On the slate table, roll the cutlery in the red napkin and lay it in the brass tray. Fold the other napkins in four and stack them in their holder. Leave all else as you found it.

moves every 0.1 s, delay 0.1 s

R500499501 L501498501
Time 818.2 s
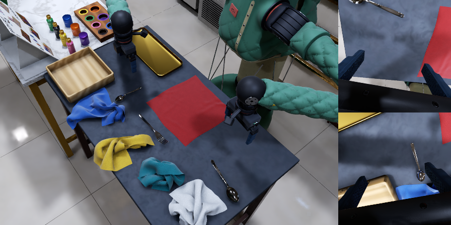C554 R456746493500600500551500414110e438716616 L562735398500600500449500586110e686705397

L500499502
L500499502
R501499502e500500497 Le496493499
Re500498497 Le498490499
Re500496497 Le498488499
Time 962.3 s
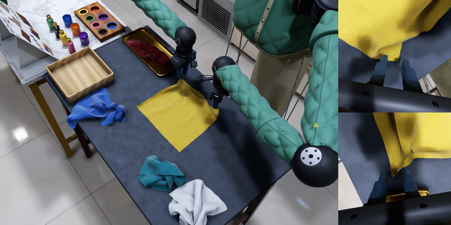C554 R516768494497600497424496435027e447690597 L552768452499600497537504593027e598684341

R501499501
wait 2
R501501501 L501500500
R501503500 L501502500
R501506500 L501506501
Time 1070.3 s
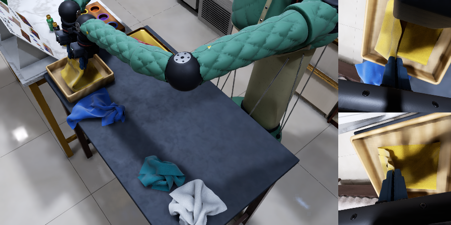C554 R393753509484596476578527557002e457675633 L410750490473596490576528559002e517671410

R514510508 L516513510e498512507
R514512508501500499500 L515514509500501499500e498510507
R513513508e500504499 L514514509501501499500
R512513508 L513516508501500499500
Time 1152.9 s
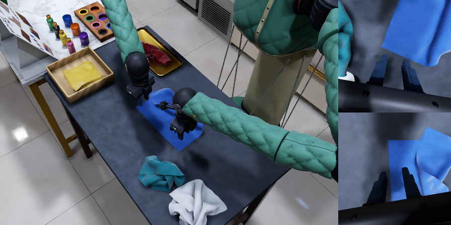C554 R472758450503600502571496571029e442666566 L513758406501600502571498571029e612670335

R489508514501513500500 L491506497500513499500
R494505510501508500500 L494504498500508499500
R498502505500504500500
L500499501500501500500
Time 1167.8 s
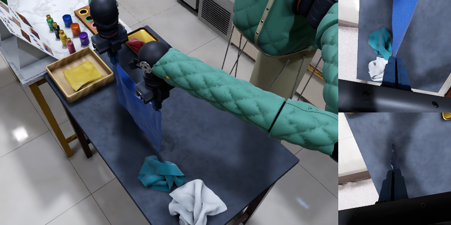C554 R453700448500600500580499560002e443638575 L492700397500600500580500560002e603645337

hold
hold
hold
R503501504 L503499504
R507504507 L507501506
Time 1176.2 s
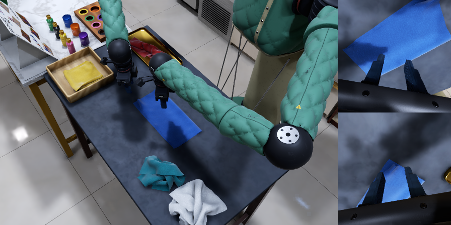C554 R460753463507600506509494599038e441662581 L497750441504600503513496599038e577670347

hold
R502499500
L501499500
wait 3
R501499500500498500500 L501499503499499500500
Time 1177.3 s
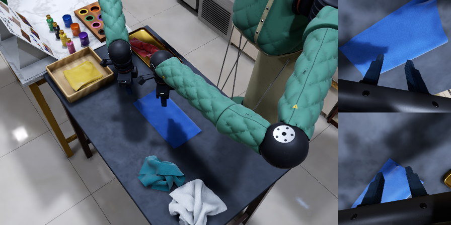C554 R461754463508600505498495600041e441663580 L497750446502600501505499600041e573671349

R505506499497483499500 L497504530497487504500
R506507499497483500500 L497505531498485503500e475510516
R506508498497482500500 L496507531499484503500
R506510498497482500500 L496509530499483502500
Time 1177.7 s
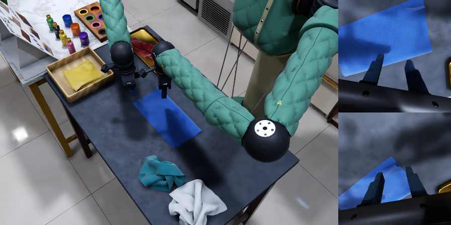C554 R463758462508600502473500596041e442666580 L495753459497600498483502599041e563675356

R507511498497483500500 L495511529499483501500
R507511498496485501500 L495513526500482500500
R507510498497487502500 L494514522500482499500
R508510498497487503500 L495516520500482498500e483518518
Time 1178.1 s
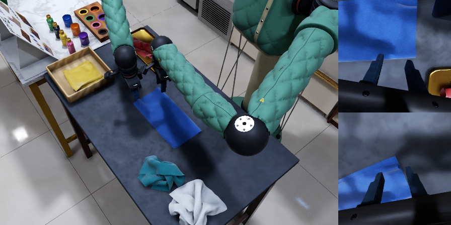C554 R465763461506600499452504588041e442669580 L492759470498600496459503591041e555682364

R508511498497488503500 L495519518500483497500
R507515499497491502500 L496523515500486497500
R505517499498494501500 L496524512500490498500
R504516500e501510492 L498522507
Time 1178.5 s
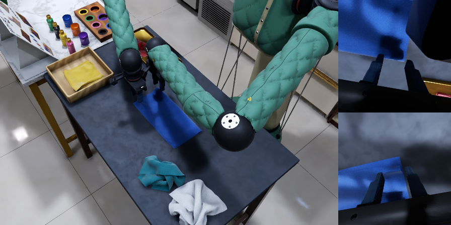C554 R467769461504600496440505580041e442672579 L490769476503600496441505580041e549690371

R502514500500499501500 L500517503500498500500
R501512500 L501513500
R502511500 L501511501
R502507500 L501508501
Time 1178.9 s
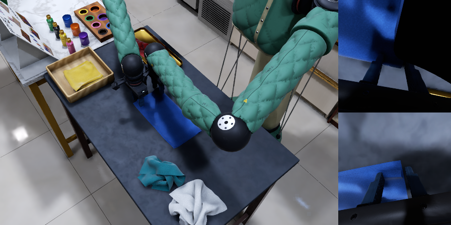C554 R468776461503600496439505579041e442674578 L489775477504600496439505579041e549694373

R501504500 L501504500
hold
hold
R502501499500500500497 L502501499500500500497
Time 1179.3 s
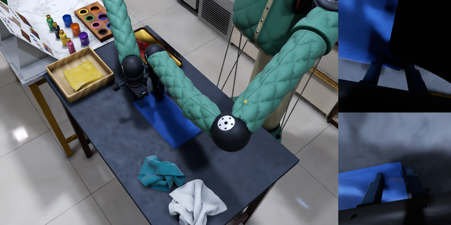C554 R468776461503600496439505579041e442675578 L489776477503600496439505579041e549695373

R502501498500500500493 L502500498500500500493
R503501497 L503500497
R504501497499500499494 L503500497500500500495
R504501497 L503500497
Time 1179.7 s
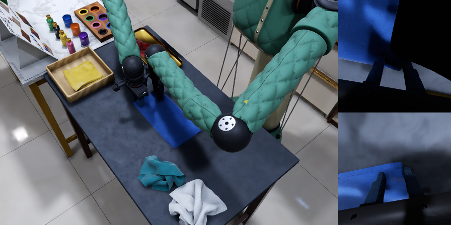C554 R468776460503600496440505579030e442675577 L490777477503600497440504580030e550695372

R504501497499500499493 L503500497499500499493
R504501496 L504500496
R504501497
L503500498
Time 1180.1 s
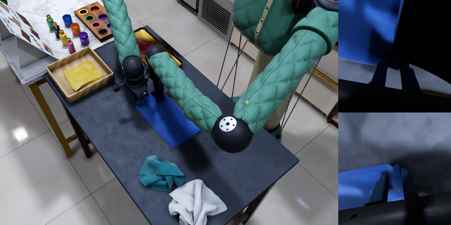C554 R469776460503600496440505580024e442676577 L490777476503600496440505580024e550695372

L502500499499500499500
R503501498499500499500 L502500499
R503501498499500499503 L502500499499500500503
hold
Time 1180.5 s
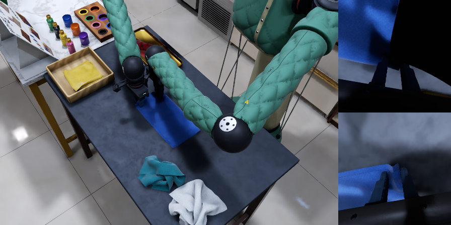C554 R469776459504600496440506580024e442676577 L490777476504600496440506580024e550695372

hold
R502501499499500500497
R502501499499500499490 L501500500500500499492
L502500499499500499500
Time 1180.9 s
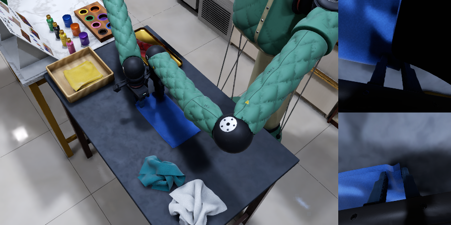C554 R469777459504600495440506580018e442676577 L490776476504600496440506580027e550695372

R503500498499500499500 L502500498498500499500e496497502
R503500497498500499500 L503500498498500499490
R503500497498500499494 L503500498498500499491
R504500497498499499500 L504500497498500499496
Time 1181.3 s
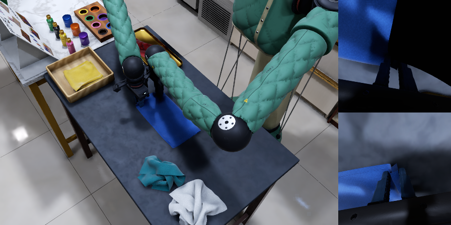C554 R469776459505600494440508580013e443676577 L491776475505600493440508579012e549694372

R504500497498499499497 L504499497498500499497
R504500497498500498500 L504499497498500498500
R503500497498500498494 L503499497498500498493
R503499497498500498494 L503499497499500499494
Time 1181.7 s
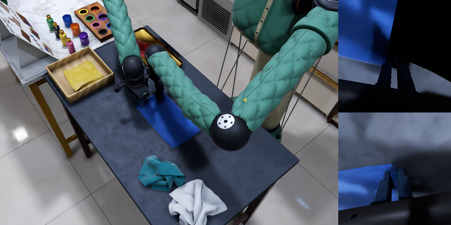C554 R470776458507599491440511579010e443677578 L492776474507599491440512579009e548693373

R503499497498500499495 L503499497499500499495
R503499497499500500495
L502498499
R502499499
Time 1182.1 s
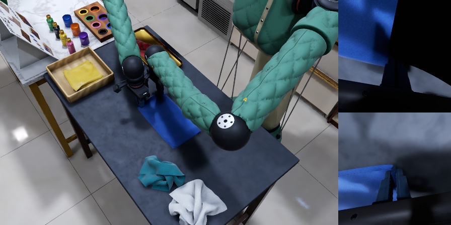C554 R471776457507599490440512579008e443678578 L492776473508599490440513579003e548693373

hold
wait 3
R502497500501500500500 L502497499500500501500
R502494499502500500500 L502494498500500502500
R503489497504500500500 L503490497501500503500
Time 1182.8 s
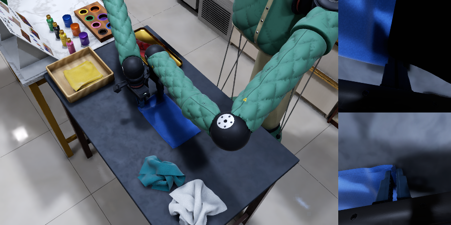C554 R471776457508599491440512579008e443677578 L492776473507599490440513579003e549692372

R504486496505500501500e498490484 L504486497502500504500
R505482495505500502500 L505482496502500505500
R505478495505500502500 L505479495503500505500
R505477496505500502500 L505478495503500504500
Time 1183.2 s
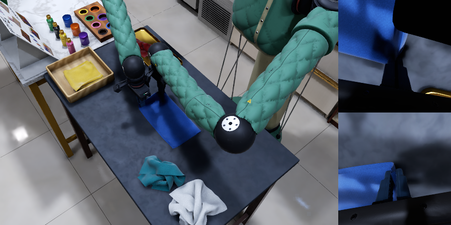C554 R472770455506600497440506580008e442672572 L494770472501600492439507579002e553689367

R505478496505500501500 L504478496503500504500e510490489
R504482496504500501500 L504482497502500503500
R502486497 L503486497
R502492499501500501500 L502493499501500500500
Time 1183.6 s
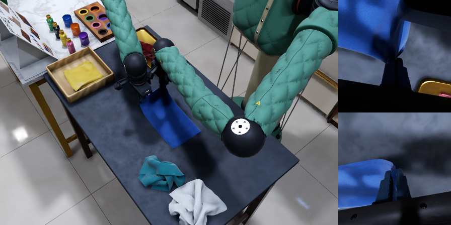C554 R473761453505600503440500580008e442667568 L495761470496600496439501579003e556685364

L501497500
hold
hold
hold
R501495500 L501495500500500501500
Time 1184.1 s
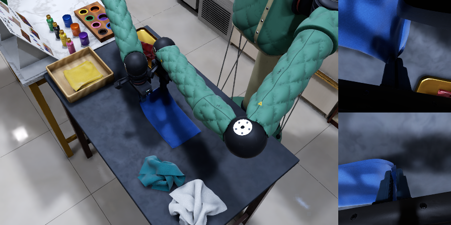C554 R473761453504600503440500580008e441667568 L495761470497600497439501579003e557685363

R501489500 L501489500
R501480500 L501480500500501501500
R500472500501501499500 L501472500
R499465501501502499500e499484501 L500465500499502500500e497481498
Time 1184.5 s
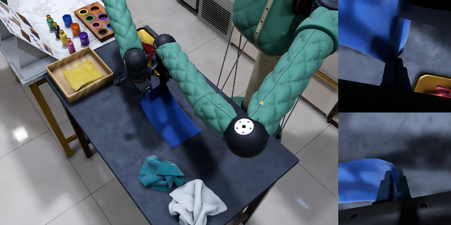C554 R473754453505600504440500580008e441664569 L495754470495600497440500580003e557682362

R498461502501503499500e499481502 L500461500499503500500e497477497
R497459502501504500500 L499459499500505501500e499477497
R496459503501506500500 L499460499500506501500e500478497
R495459504500507500500 L498459499500507500500
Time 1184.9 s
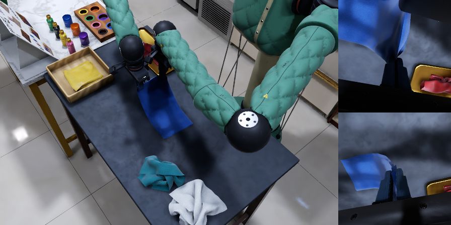C554 R472738454505600504445500584008e441654572 L494737469494600496445500584002e556671361

R493460506500508500500 L497460499500508500500
R490462509500510500500 L495462501500510500500
R486462513501512500500 L491462503500512500500
R484465517501514500500 L489465506500514500500
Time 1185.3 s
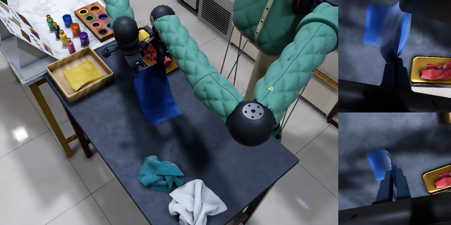C554 R467722458506600503458500591008e442647579 L491722470494600497458500591002e555662361

R481468521500516500500 L487468507500515500500e490482507
R480472524500517500500 L485472508500517500500
R480476527500518500500e504493530 L483476510500518500500
R481483530501518500500e505494531 L483483513500519500500
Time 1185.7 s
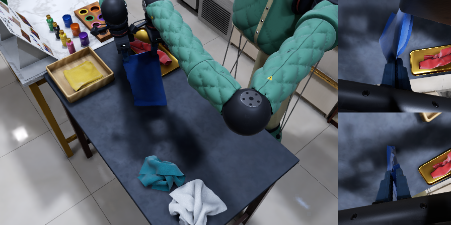C554 R458710468507600501481500598008e444642593 L485710473494600499481500598003e550655365

R482490533501518500500e506498532 L483490515500519501500
R483493536501518500500e507503534 L483494518500518500500
R484494537500517500500e508504534 L484494520500517500500
R485496538500517500500e510503535 L483496522500516500500
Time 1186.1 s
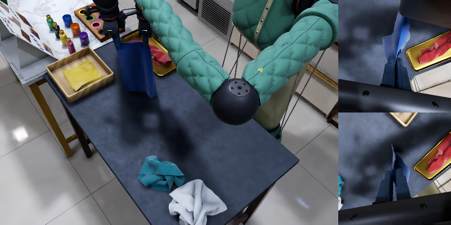C554 R450707483507600500507500600002e447641609 L477707481494600500507500600003e543653372

R486496538500516500500 L483496522500516501500
R487496538501516500500 L483497523501516501500
R486496538501516500500 L482496524501516501500
R486498537500516500500 L481498524500516500500
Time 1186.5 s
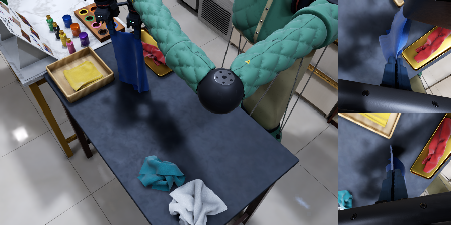C554 R444706499507600498531499595002e453642626 L469706491494600503530499595003e535654380

R485498537500516500500 L480497524500516500500e479501526
R484498536500516500500 L479497523500516501500
R483497534500517501500 L478498522499517502500
R483499531500516501500 L478500519499516502500
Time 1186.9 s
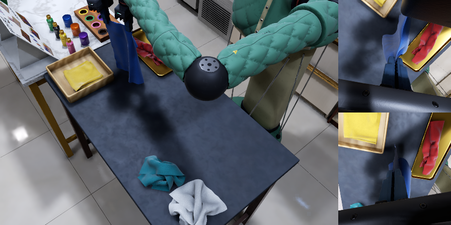C554 R437706515506600496552500585002e460645640 L459706501494600503552500585003e527654390

R483498528500516502500 L476499516499516502500
R484500525499516502500 L474499514498516502500
R484500523498516502500e512503519 L473500513498515502500
R484500522498514503500 L475500512498514503500
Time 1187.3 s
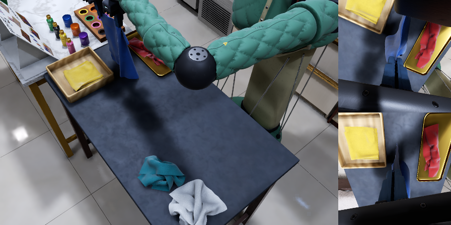C554 R429707526503600493571503570002e467647650 L448706508493600502571503571002e521654400

R487499517498511503500 L479500509498512503500e488498522
R492499511498508502500 L485499505499508502500e491498517
R495499507499506501500 L491498503499505501500e493504513
L497498501e495506509
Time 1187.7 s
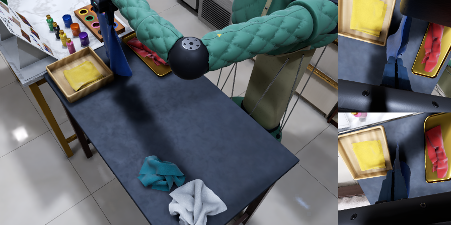C554 R424707532499600490579507561002e470648655 L440707511491600501579506561002e518653406

R501498500 Le497502506
L502500499500500501500
hold
hold
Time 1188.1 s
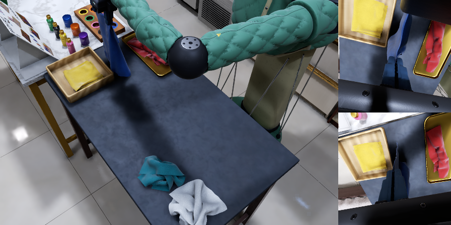C554 R424707532499600491580506560002e470648655 L440707511490600501579507561002e518652406

hold
R502498499 L502498500
hold
hold
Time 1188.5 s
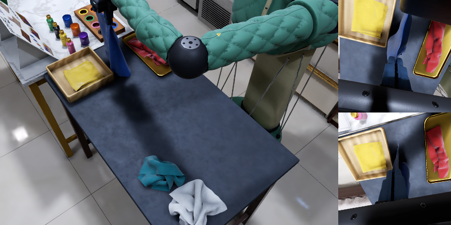C554 R424707532499600491580506560002e470648655 L440707511490599501579507561002e518652406

R502498499
hold
hold
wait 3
R499499498 L500499498
